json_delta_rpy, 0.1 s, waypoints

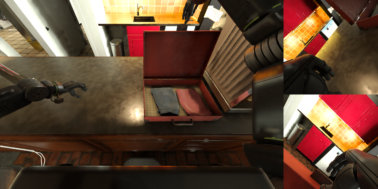R 730 -222 411, 23 1 -97, 97 1 23, 26, tips 13 20 104, 18 58 105, 4 58 105, -11 59 102, -23 61 92. L 468 342 133, 16 -7 -98, -90 41 -17, 32, tips 13 -17 105, 17 -62 105, 3 -62 105, -10 -62 102, -23 -64 92. Base. Head 0 52. Camera 130 1 556, 61 0 -79, 0 -100 0

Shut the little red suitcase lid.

{"right": {"position": {"x": 26.0, "y": 3.2, "z": -6.6}, "rotation": {"roll": -0.6, "pitch": -0.6, "yaw": -0.2}, "thumb": {"thumb_x": 0.1, "thumb_y": -0.3, "thumb_z": 0.0}, "index": {"index_x": 0.1, "index_y": -0.7, "index_z": 0.0}, "middle": {"middle_x": 0.0, "middle_y": 0.1, "middle_z": 0.1}, "ring": {"ring_x": 0.0, "ring_y": 0.4, "ring_z": 0.0}, "little": {"little_x": -0.1, "little_y": -0.4, "little_z": 0.0}}, "left": {"position": {"x": -0.1, "y": -0.6, "z": 0.1}, "rotation": {"roll": -0.3, "pitch": 0.4, "yaw": 0.4}, "grip": 0.41, "thumb": {"thumb_x": 0.0, "thumb_y": 0.9, "thumb_z": -0.4}, "index": {"index_x": 0.1, "index_y": -0.2, "index_z": 0.0}, "middle": {"middle_x": 0.0, "middle_y": -0.3, "middle_z": -0.3}, "little": {"little_x": -0.5, "little_y": 0.2, "little_z": 0.5}}, "base": {"forward": -0.1, "left": -0.5, "turn_left": 0.0}}
